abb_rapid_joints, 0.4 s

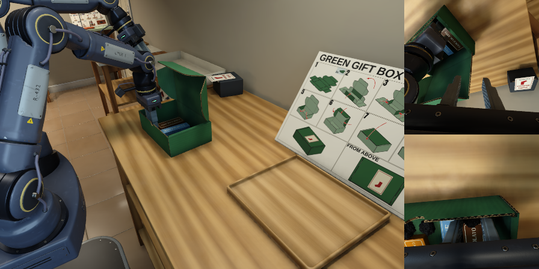R joints -54 52 -30 80 6 63 26, 468 62 37, 2 0 -100, -5 100 0, 28. L joints -59 21 -65 85 21 62 -48, 525 165 235, 41 -31 -86, 61 80 0, 36. Torso joints 379. Base. Camera 233 -760 478, 40 76 -52, 87 -50 -6
T_ROB_R: MoveAbsJ [-53.9,51.7,-29.8,80.2,6.2,62.5,25.6], vmax, fine, tool0;
T_ROB_R: g_MoveTo 28.5;
T_ROB_L: MoveAbsJ [-59.4,21.3,-65.3,85.4,21.5,61.7,-48.2], vmax, fine, tool0;
T_ROB_L: g_MoveTo 35.8;
Set_torso [378.7];
Set_base [0.0,0.0,0.0];

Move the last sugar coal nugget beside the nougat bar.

T_ROB_R: MoveAbsJ [-56.2,51.9,-33.0,81.5,2.2,50.3,27.2], vmax, fine, tool0;
T_ROB_R: g_MoveTo 19.5;
Set_base [0.0,0.1,0.0];
